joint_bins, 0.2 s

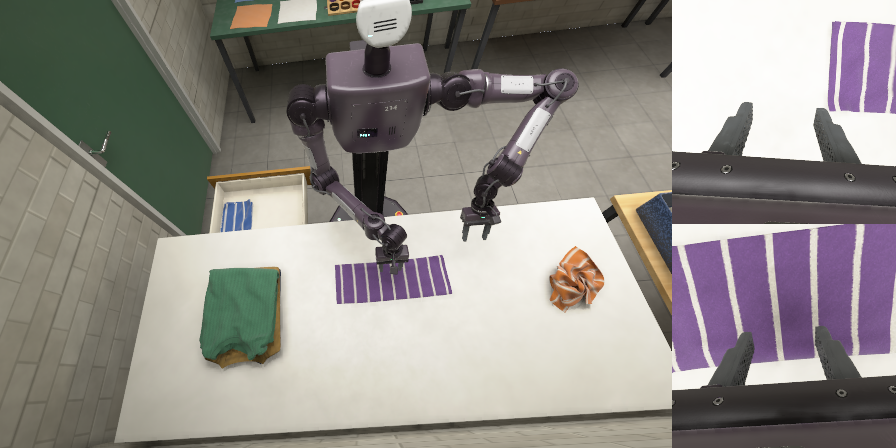R joints 12 -3 -35 90 -12 -94 47, 464 26 873, 16 0 -99, 0 -100 0, 58. L joints 33 89 -57 129 -50 -29 119, 399 326 951, 40 0 -92, 0 -100 0, 58. Torso joints 816. Base. Camera 845 -99 2014, -45 -6 -89, 5 100 -9

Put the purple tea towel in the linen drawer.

136 122 132 105 129 139 125 135 128 128 128 128 128 128 128 135 128 128 128 128
